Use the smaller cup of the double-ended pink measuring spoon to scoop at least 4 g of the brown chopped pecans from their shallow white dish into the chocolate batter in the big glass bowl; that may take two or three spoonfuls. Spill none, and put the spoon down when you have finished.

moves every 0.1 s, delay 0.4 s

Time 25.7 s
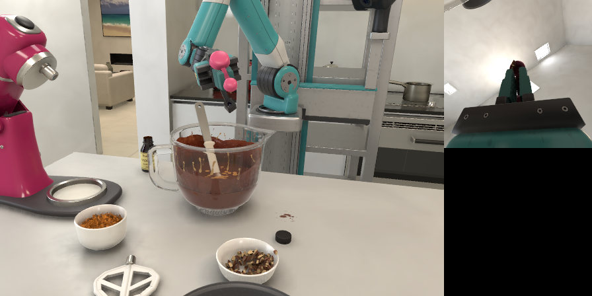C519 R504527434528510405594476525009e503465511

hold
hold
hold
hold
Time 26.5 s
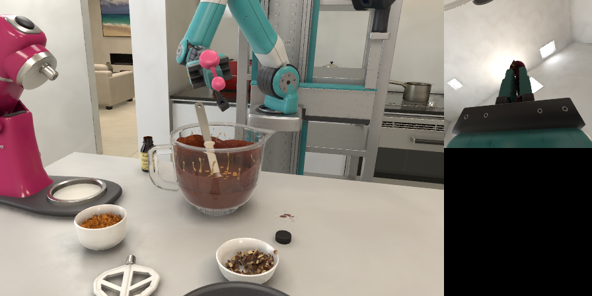C519 R497527437522510403595476519009e502465513

hold
R500500500505503478500
R500500500510505456500
R500500500511506446500
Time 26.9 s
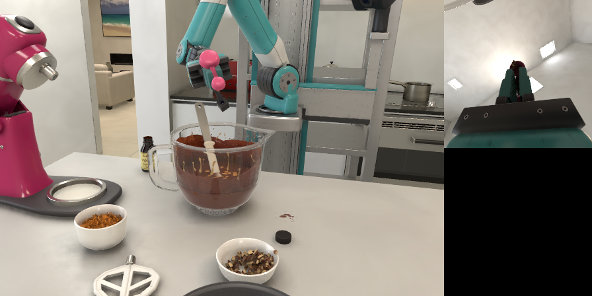C519 R497527437522510403595476519009e502465513

R500500500511506447500
R500500500511506446500
R500499500511505446500
R500500500511505445500
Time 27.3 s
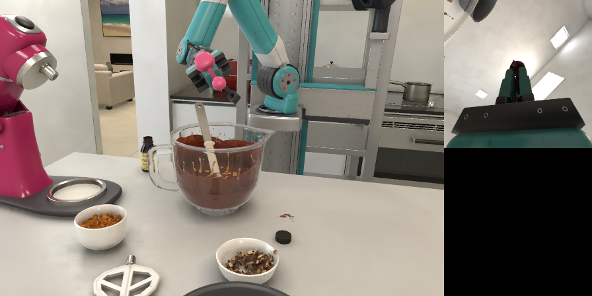C519 R497527437521511403578438510009e502465514

R500501499512506449500
R501507492514506468500
R502512484516504489500
R502516479517503501500
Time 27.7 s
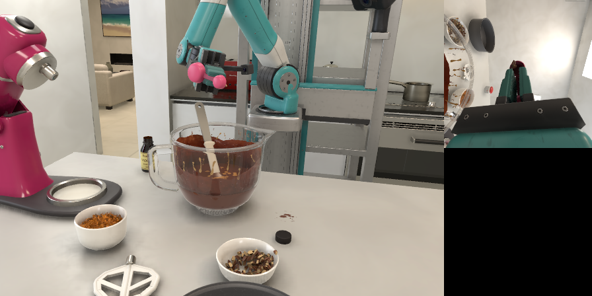C519 R497526437522510403511401492009e502465513

R502517478518504503500
R502518476519505503500
R503518476519505503500
R503519476519505503500
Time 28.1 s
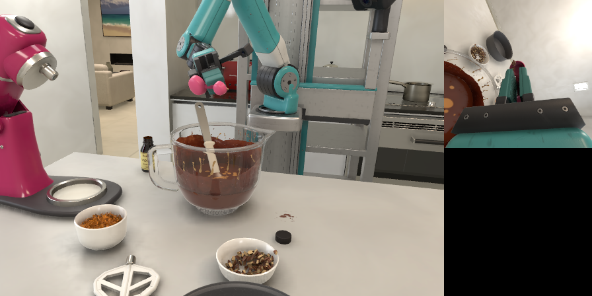C519 R497530432520523405473408473009e506463512

R503519476519505503500
R502518477519506504500
R503518477518506504500
R503517476518507504500
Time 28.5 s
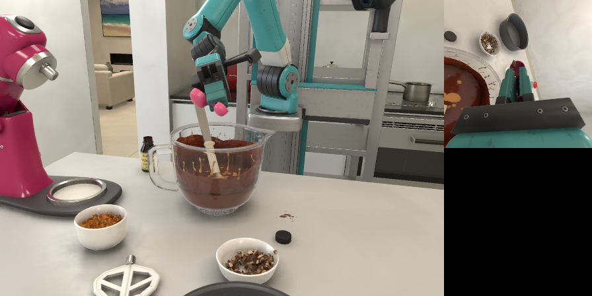C519 R498538422512548413475417450009e516460509

R503518477518507504500
R504519476518507504500
R504520476518507504500
R504520476518507504500
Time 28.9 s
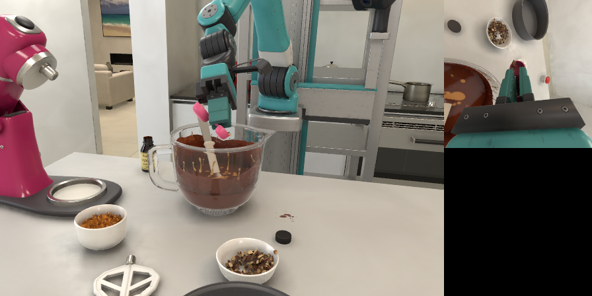C519 R499546412503570429474432432009e522460501

R504522476518507504500
R503525476517507505500
R504528476516508505500
R504532476516508505500
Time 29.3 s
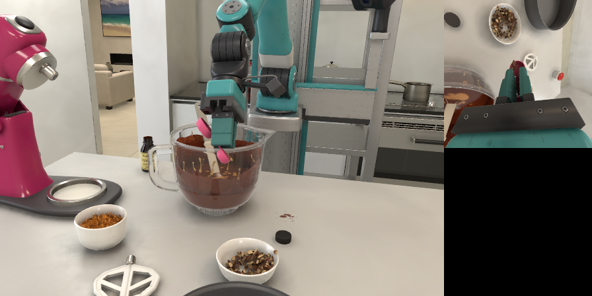C519 R500553403493584447470447421009e526465489

R504536476516508505500
R503537479513508505500
R503535483510507505500
R502527487506505504500
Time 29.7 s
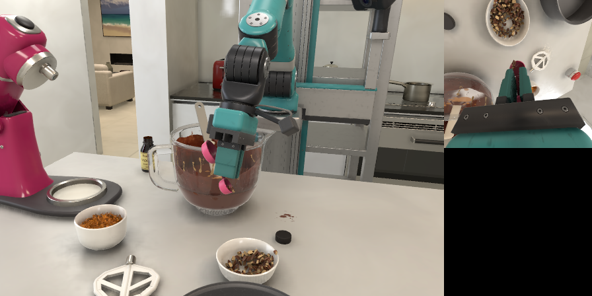C519 R502565392482595474462469413009e529478472

R502518491504503503500
R500509496
hold
hold
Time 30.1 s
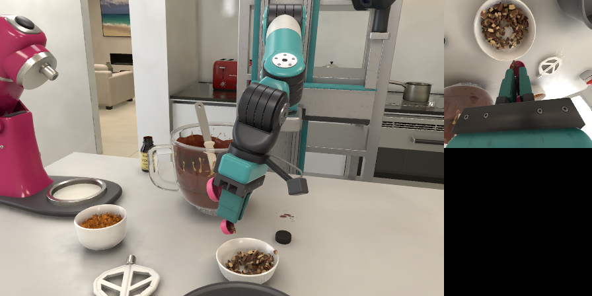C519 R504580383473596495454482413009e534499456

hold
hold
hold
hold
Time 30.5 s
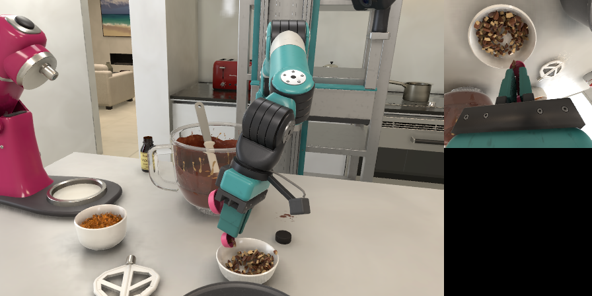C519 R504584382471596497453483413009e535508452

R501507500500501503500
R502514500500501506500
R502518500500501507500
R502518500500501506500
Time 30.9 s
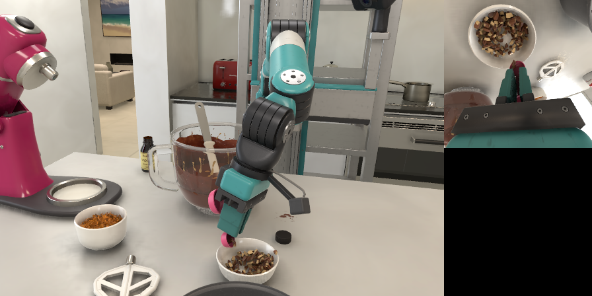C519 R504584382471596497453483413009e535507452

R504516499499501505500
R506513498499501504500
R508509496
R511508494499501500500
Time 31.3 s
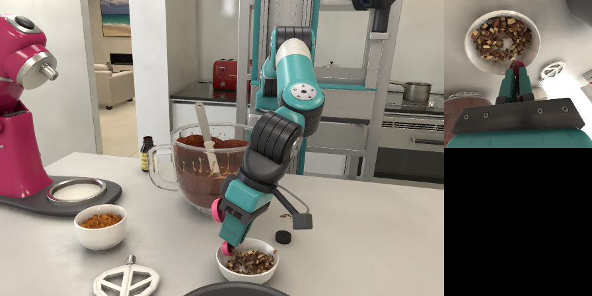C519 R504589382464593498453480414009e538511450

R514504492499500498500
R515503490500500496500
R513501491498500490500
R510501493496499485500
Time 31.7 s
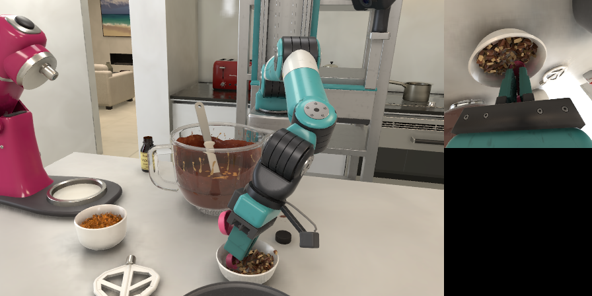C519 R507594380460592497453477415009e541516448

R505499497494499482500
R504499497494499481500
R502497498493499481500
R501497498493499481500
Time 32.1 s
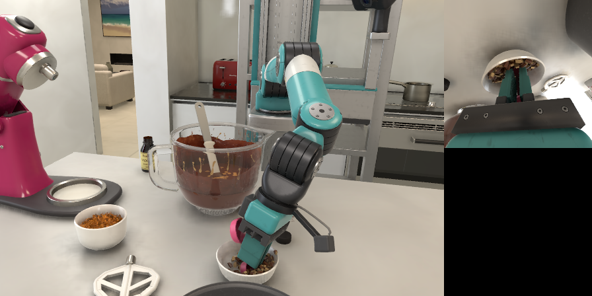C519 R513595377469595495450480416009e542519448

R500496500492499481500
R499497500492499482500
R499495500492499482500
R498496500492499482500
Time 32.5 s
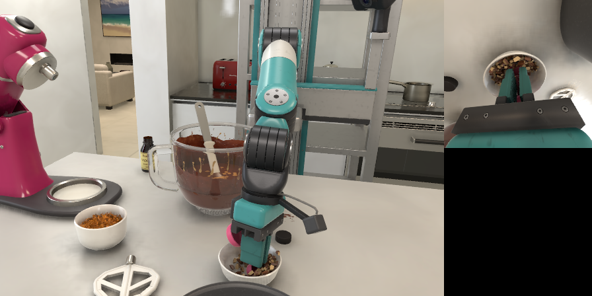C519 R514595376495599486447486416009e532511451

R497495501492499482500
R496494501492499482500
R496492502492499483500
R494489502493498484500
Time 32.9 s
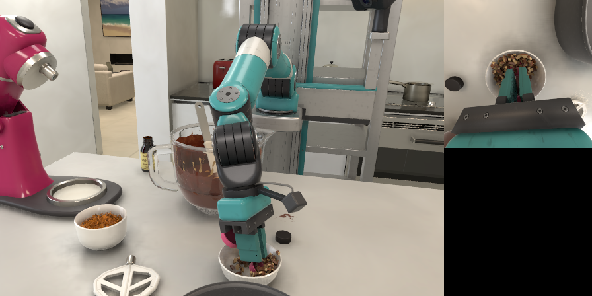C519 R514593376521595476445491417009e520510454

R493487504494498487500
R492488504496499492500
R496492503498500496500
R498497501
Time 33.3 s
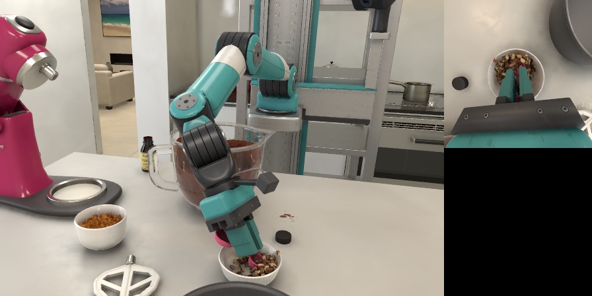C519 R513590376544583466445495417009e509514457

hold
hold
hold
hold
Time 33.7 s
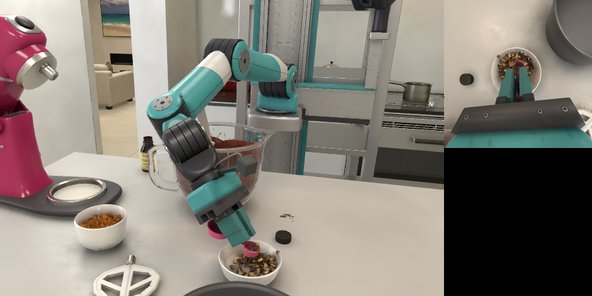C519 R510586378553576463445497416009e502518459

hold
hold
R500500500
hold
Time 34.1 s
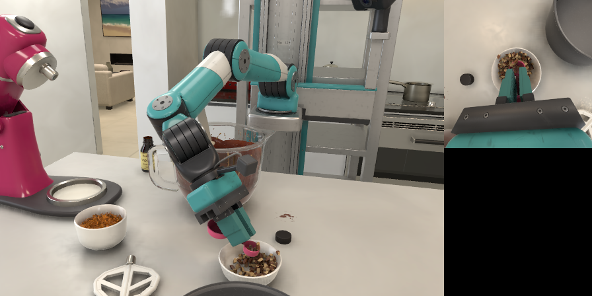C519 R510586378553576463445497416009e502518459

hold
R499494501
R498487503500502500500
R497477507500503500500
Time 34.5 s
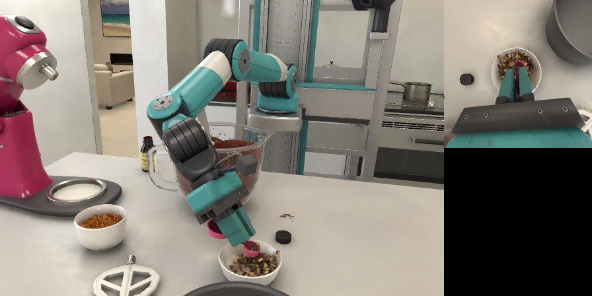C519 R510586378553576463445497416009e502518459

R496469511499504500500
R494461515498506500500
R493456519497508500500
R492453523496508499500
